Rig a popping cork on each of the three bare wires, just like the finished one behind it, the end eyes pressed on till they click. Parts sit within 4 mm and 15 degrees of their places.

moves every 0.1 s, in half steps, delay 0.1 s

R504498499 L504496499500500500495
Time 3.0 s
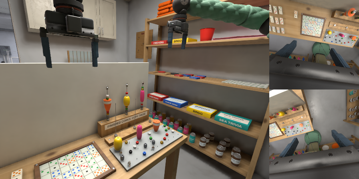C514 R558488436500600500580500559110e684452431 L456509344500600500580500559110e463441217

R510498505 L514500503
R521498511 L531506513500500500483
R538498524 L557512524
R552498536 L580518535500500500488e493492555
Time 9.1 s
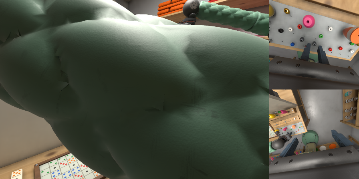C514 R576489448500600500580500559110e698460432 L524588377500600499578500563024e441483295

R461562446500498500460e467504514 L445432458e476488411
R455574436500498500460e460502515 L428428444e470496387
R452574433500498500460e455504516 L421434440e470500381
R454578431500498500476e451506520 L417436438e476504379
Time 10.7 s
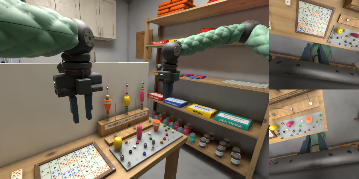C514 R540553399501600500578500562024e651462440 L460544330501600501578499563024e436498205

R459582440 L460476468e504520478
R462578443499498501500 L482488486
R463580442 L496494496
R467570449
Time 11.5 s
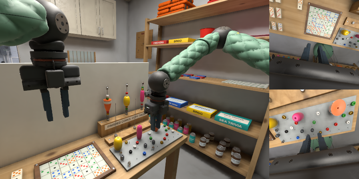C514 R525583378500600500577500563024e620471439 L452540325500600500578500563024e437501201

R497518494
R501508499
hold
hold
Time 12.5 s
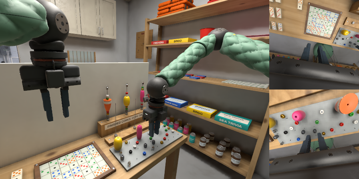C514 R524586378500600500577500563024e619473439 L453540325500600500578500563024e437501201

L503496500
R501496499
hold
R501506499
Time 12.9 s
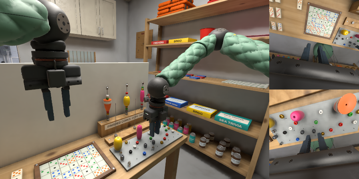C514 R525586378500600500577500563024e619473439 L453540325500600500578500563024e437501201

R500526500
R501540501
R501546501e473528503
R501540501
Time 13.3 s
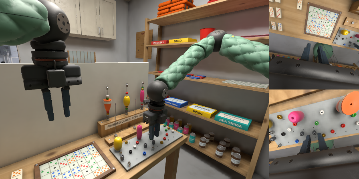C514 R524592378500600500577500563024e616477440 L453540325500600500578500563024e437501201

R501530499
R504516499
hold
R503498500
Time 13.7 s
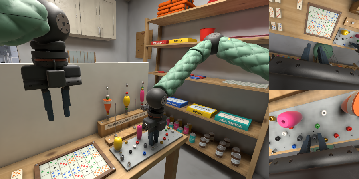C514 R524598378500600500577500563024e614479440 L453540325500600500578500563024e437501201

R501498499500500500476
hold
hold
R503496500
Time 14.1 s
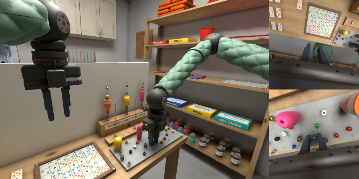C514 R524598378500600500577500563014e614479440 L453540325500600500578500563024e437501201

hold
hold
hold
R501484501
R500466503
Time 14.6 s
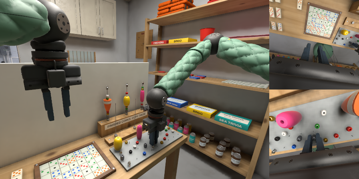C514 R524597378500600500577500563013e614478440 L453540325500600500578500563024e437501201

R495448510
R489434518e514478495
R480420529e519474494
R473406538e520470492
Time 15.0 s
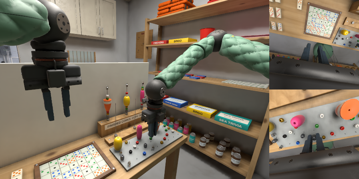C514 R522584382500600500577500563013e619473439 L453540325500600500578500563024e437501201

R468400542
R468400545
R467400547
R467402549e505480490
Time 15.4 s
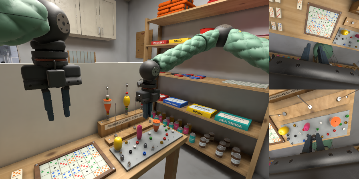C514 R515565391500600500577500563013e625467438 L453540325500600500578500563024e437501201

R465404548e498478489
R465408548e493484490
R470418544e489490491
R476432538e486494491
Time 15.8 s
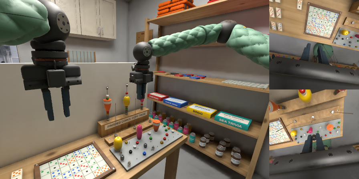C514 R507545401500600499577500563013e626462436 L453540325500600500578500563024e437501201

R479448530
R482466525
R492488515
R498506507
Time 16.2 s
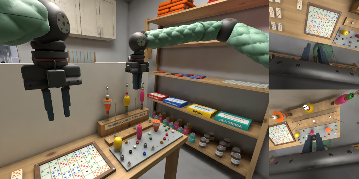C514 R503540406500600500577500563013e625461435 L453540325500600500578500563024e437501201

hold
hold
hold
hold
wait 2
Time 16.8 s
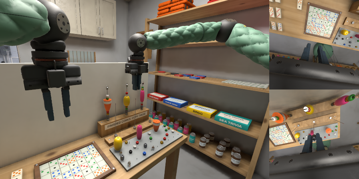C514 R503541406500600500577500563013e625462435 L453540325500600500578500563024e437501201

R503514500
R503528500
R501540501e478522506
R500538500
R501532499
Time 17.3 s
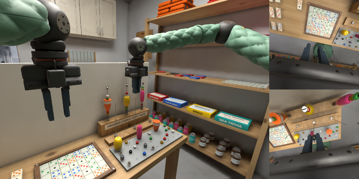C514 R503547406500600500577500563013e623465436 L453540325500600500578500563024e437501201

R504524499
R504520499
R503522500
R503534500
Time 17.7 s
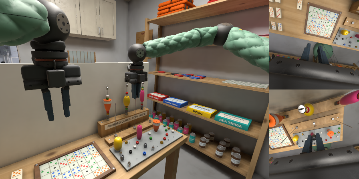C514 R503553406500600500577500563013e622467438 L453540325500600500578500563024e437501201

R503544500e478524506
R504546499e477522505
R503538500
R503520500
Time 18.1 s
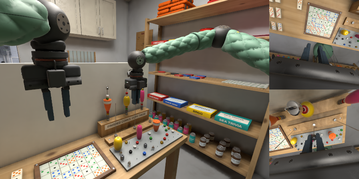C514 R503563406500600500577500563013e620470439 L453540325500600500578500563024e437501201

hold
R503496497
hold
hold
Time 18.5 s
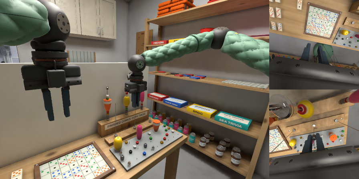C514 R503564406500600500577500563013e620471439 L453540325500600500578500563024e437501201

hold
R503496500500500500510
hold
R503496500
hold
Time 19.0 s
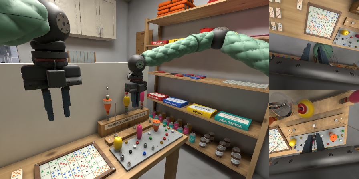C514 R503564406500600500577500563023e620471439 L453540325500600500578500563024e437501201

hold
hold
hold
hold
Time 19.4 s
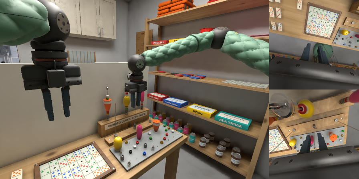C514 R503564406500600500577500563023e620471439 L453540325500600500578500563024e437501201

R503480500
R503460500
R503440500
R504434499e501480489
R507444496
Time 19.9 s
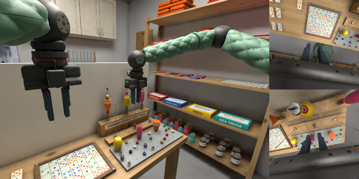C514 R503555406500600500577500563023e622467438 L453540325500600500578500563024e437501201

R513462488
R528486474500502500500 L503496500
R542506459500506500500
R553530449500508500500e508496500
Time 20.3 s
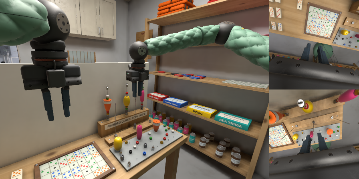C514 R508550401500600500578500562023e626464437 L453540325500600500578500563024e437501201

R559550443500510500500
R555570447500512500500
R547584454500512500500e485524511
R536592465500510500500e474530510
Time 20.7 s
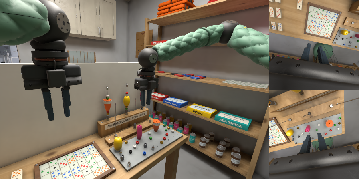C514 R517561392500600500583500556023e627465438 L453540325500600500578500563024e437501201

R527590473500510500500e468534510
R519584482500510500500e468538510
R515572489499508501500e470536508
R509556495
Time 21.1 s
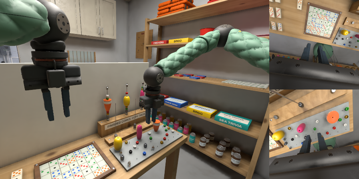C514 R522580387500600500586500550023e623470439 L453540325500600500578500563024e437501201

R506542497500502500500
R503528497
R501518499
R503508500
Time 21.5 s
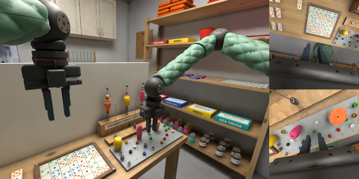C514 R522588386500600500587500549023e620474440 L453540325500600500578500563024e437501201

R503502500
hold
hold
R503512500
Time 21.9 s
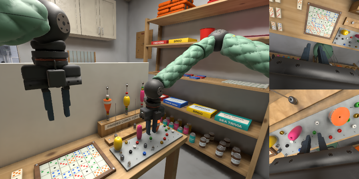C514 R522589387500600500587500549023e620474440 L453540325500600500578500563024e437501201

R504526499
R504534499
R503530500e480520502
R503524500
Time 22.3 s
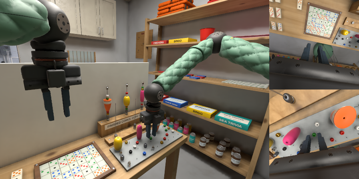C514 R523596387500600500587500549023e618477441 L453540325500600500578500563024e437501201

R501516499
hold
hold
hold
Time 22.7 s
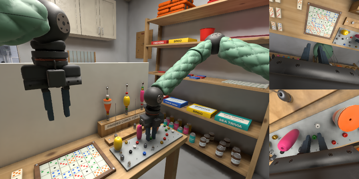C514 R522598387500600500587500549023e617478441 L453540325500600500578500563024e437501201

R504498499500500500477
hold
R503498500
hold
hold
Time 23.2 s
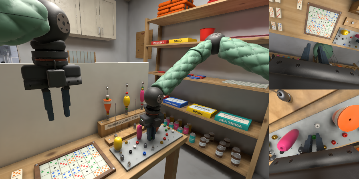C514 R522598387500600500587500549012e617478441 L453540325500600500578500563024e437501201

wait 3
R501482499
R501466499
R503444500
R501428501500496500500e519472494
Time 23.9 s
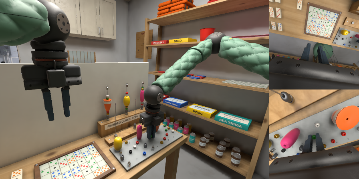C514 R522592387500600500587500549012e619476441 L453540325500600500578500563024e437501201

R495408507500492500500e522466491
R491398511500492500500e524466491
R485392516500492500500e523470493
R481396520500490500500e516474491
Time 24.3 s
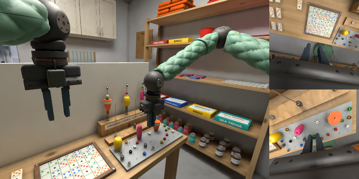C514 R521575388500600500585500553012e625467439 L453540325500600500578500563024e437501201

R473398530500490500500e509480492
R466402537500490500500e502484493
R460412542500490500500e492492494
R455422546500492500500e482496492
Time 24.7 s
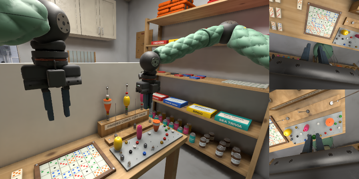C514 R514555395500600500581500559012e628462437 L453540325500600500578500563024e437501201

R457442545500492500500e475504496
R460458542501494501500e470510497
R467482535501496501500e470514500
R478502526
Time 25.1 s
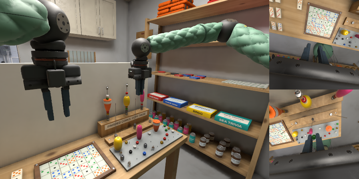C514 R505545404500600500578500563012e625463436 L453540325500600500578500563024e437501201

R488510514
R498512504
R503508500
hold
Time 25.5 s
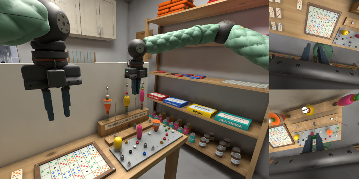C514 R503547406500600500577500564012e623464436 L453540325500600500578500563024e437501201

hold
hold
R504508499
R504520499
R504522499
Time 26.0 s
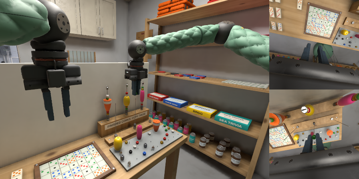C514 R503550406500600500577500563012e623465437 L453540325500600500578500563024e437501201

R504518499
R504518499
R503522500e483514502
R503530500
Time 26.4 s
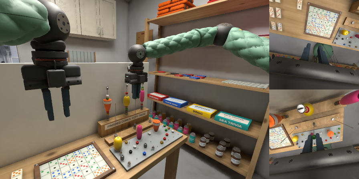C514 R503554406500600500577500563012e622467438 L453540325500600500578500563024e437501201

R501540499
R503542500
R503532500
R504516499
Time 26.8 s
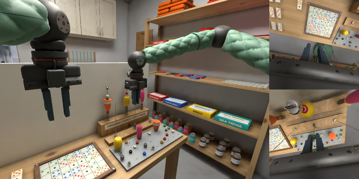C514 R503562406500600500577500564012e620471439 L453540325500600500578500563024e437501201

R503504497
hold
hold
R503496500500500500510
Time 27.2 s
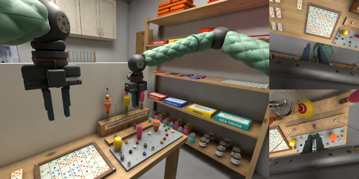C514 R503563406500600500577500564012e620471439 L453540325500600500578500563024e437501201

hold
hold
hold
hold
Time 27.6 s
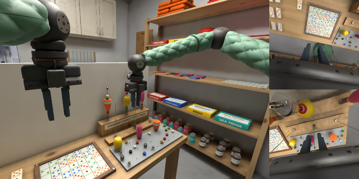C514 R503563406500600500577500564022e620471439 L453540325500600500578500563024e437501201

hold
R503478500e493496495
R503456500e496486493
R503436500e500482492
R503434497e499482490
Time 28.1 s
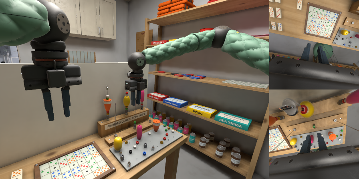C514 R503558406500600500577500563022e622468438 L453540325500600500578500563024e437501201

R499444490
R494460476500498500500
R484482450500494500500
R474496427500490500500e443498479
